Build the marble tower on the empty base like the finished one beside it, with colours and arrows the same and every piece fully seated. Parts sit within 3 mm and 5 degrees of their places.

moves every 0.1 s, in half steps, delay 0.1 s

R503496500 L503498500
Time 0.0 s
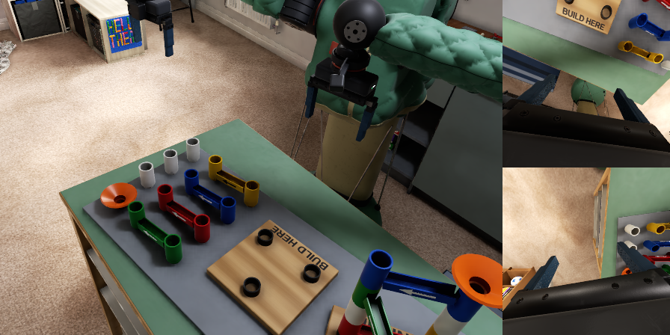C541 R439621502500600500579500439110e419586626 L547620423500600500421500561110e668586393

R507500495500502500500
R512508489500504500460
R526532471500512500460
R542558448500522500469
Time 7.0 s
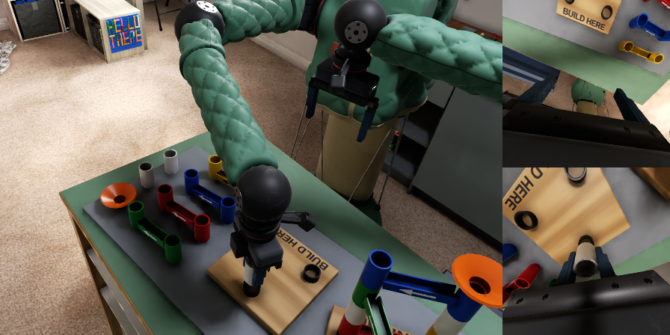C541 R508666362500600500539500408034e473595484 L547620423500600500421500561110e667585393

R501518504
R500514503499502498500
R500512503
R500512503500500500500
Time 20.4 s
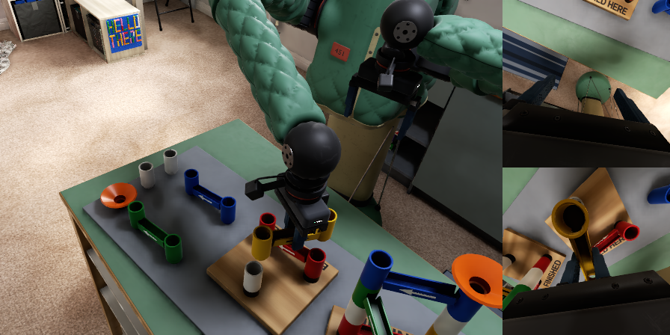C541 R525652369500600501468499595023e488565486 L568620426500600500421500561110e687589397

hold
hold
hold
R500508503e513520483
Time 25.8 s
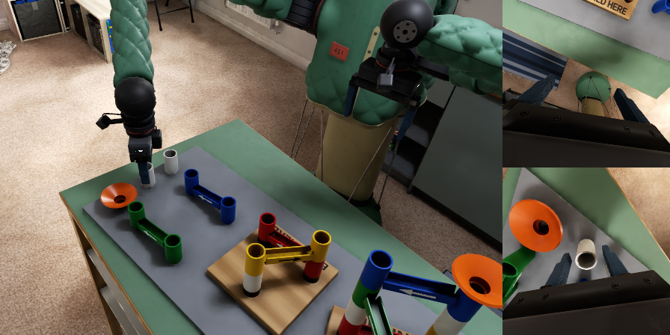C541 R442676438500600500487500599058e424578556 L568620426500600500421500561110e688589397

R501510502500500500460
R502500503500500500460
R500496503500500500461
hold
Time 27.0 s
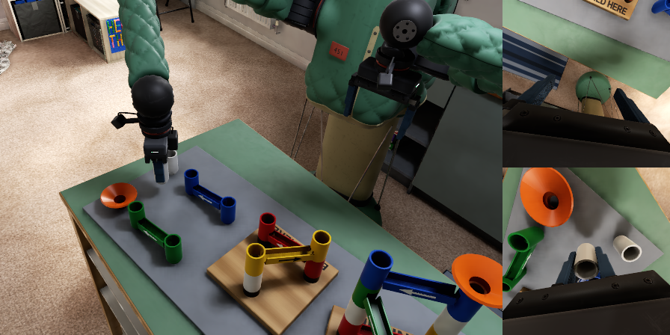C541 R461661427500600500494500600034e431569546 L569620426500600500421500561110e689589397

R614410436500512500500e560460415
R616432435499512498500e562470411
R612464437499512498500
R611484435499512498500
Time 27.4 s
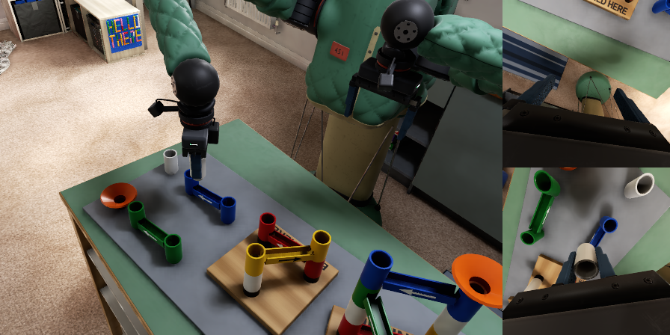C541 R482649414500600500502500600034e443560531 L569620426500600500421500561110e688589397

R616496435500510500500
R614498436500510500500
R607498440500512500500
R596500446497510500500
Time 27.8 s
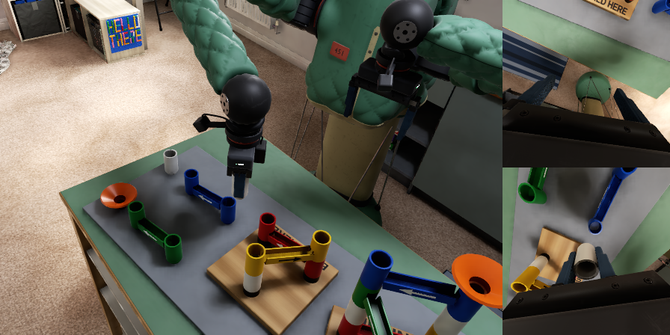C541 R506649400500600501510499600034e458559513 L568620426500600500421500561110e688589397

R568508464497506500500
R538516480499504498500e531520458
R513512493
hold
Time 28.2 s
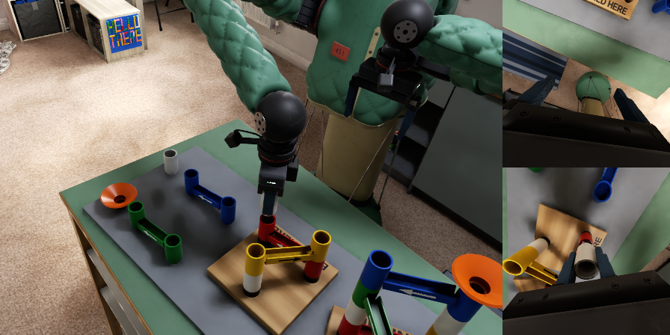C541 R516652394500600500513500599034e465560505 L568620426500600500421500561110e687589397

hold
hold
hold
hold
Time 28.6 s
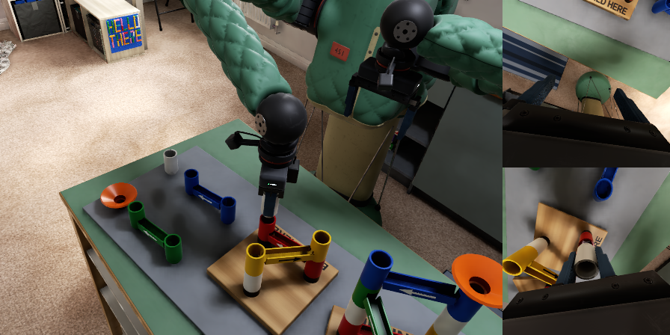C541 R516652394500600500513500599034e465560505 L569620426500600500421500561110e688589397

R500506503
R498514504498500501500
R499516506
R500514503
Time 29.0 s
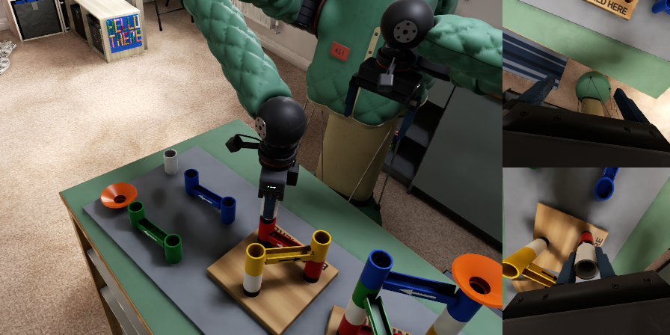C541 R515655394500600500513500599034e464561505 L568620426500600500421500561110e688589397

R500514503
R500514503
R501512504
R500510503
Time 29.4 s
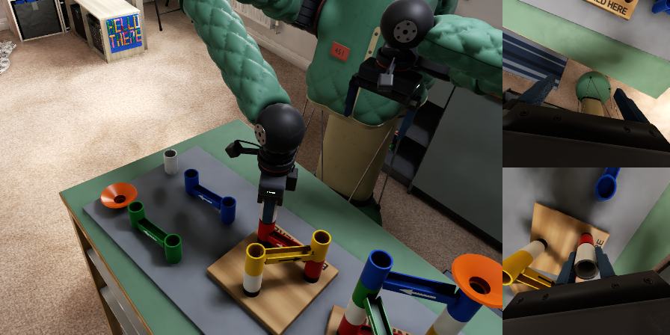C541 R516658394500600500513500599034e464563504 L568620426500600500421500561110e688589397

R500504503
hold
hold
R500502503500500500524
hold
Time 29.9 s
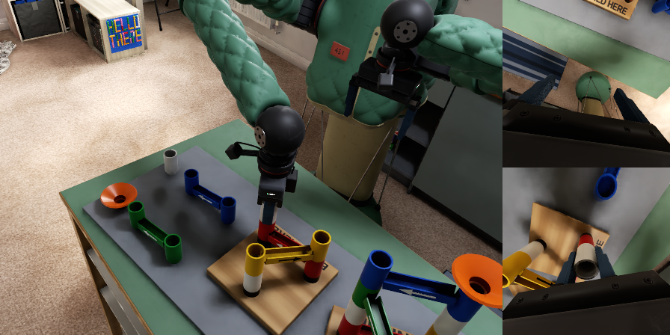C541 R516659394500600500513500599034e464563504 L568620426500600500421500561110e688589397

hold
hold
R500488503
R500480503
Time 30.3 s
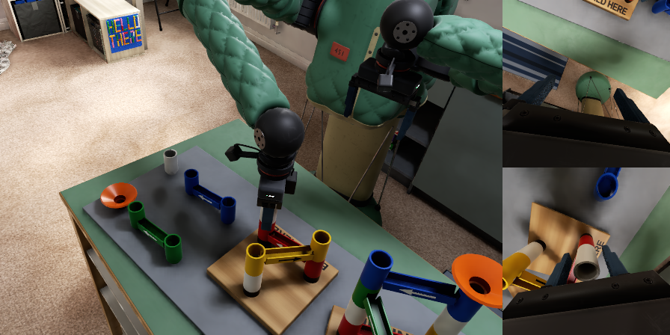C541 R515659394500600500513500599058e464563504 L568620426500600500421500561110e688589397

R500458503
R500430503
R498414504
R496424508
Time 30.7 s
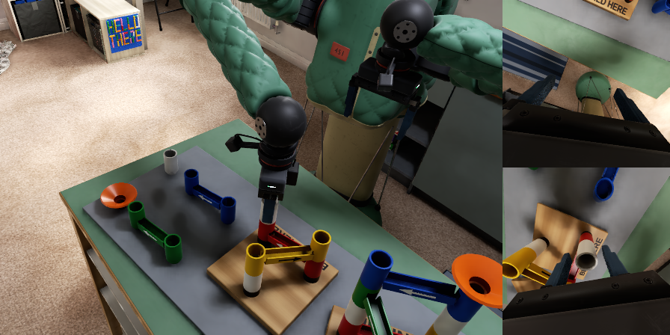C541 R515649394500600500513500599058e465558507 L568620426500600500421500561110e688589397

R480448524500502500500
R454476545500506500500
R427492570500510500500
R408496585500512500500
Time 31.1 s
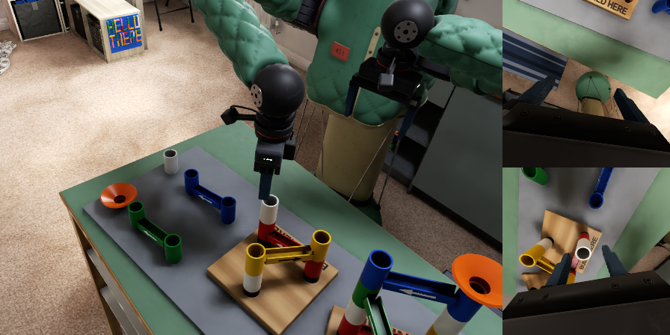C541 R509640400500600500516500599058e458554517 L569620426500600500421500561110e688589397

R403496594500512500500e438496581
R402496597500512500500e441498586
R402500597500512500500e441504589
R401506595500512500500e442512588
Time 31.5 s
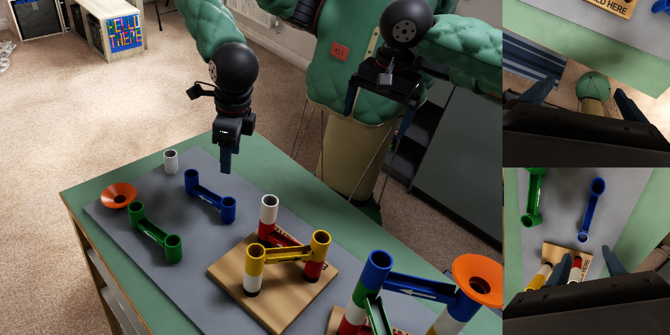C541 R486641422500600499526501597058e444552538 L568620426500600500421500561110e688589397

R401526593502512499500e444522584
R401558593502512499500
R403582591501512502500
R407594591501512502500e441568569
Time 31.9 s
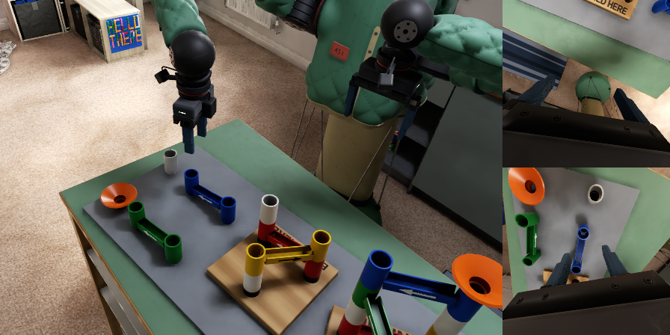C541 R468649439500600500533500594058e433557558 L568620426500600500421500561110e688589397

R428576571500508500500e445580557
R454550545500506500500e463562531
R477524523
hold
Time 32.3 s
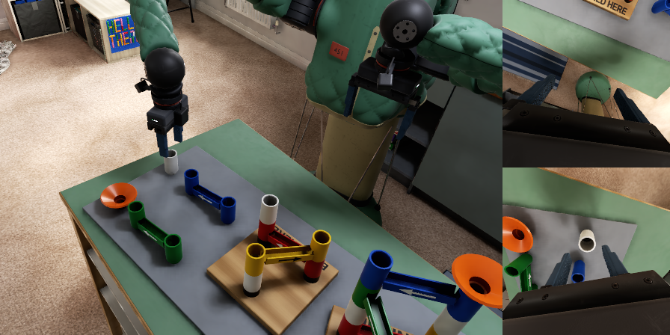C541 R454664451500600500538500592058e425568568 L568620426500600500421500561110e689589397

hold
hold
hold
R500520503
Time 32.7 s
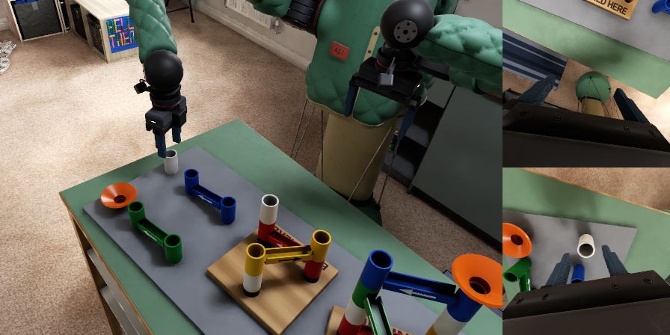C541 R455664451500600500538500592058e425568568 L568620426500600500421500561110e688589397

R500544503
R501558502
R501554502
R500544503
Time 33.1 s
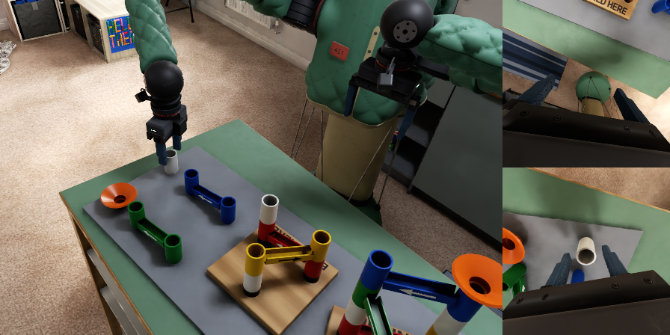C541 R455673451500600500539500592058e423572565 L568620426500600500421500561110e688589397

R500528503500500500460e491534484
R501510502500500500460e493528487
R501504504500500500460
R500496503500500500466
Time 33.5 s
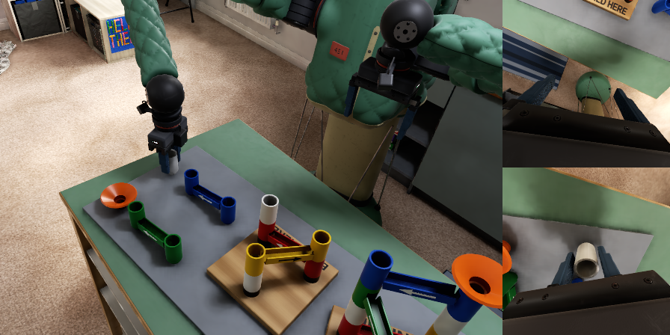C541 R455679451500600500538500592034e422576565 L568620426500600500421500561110e688589397

hold
R501488502
R504474499
R515444490
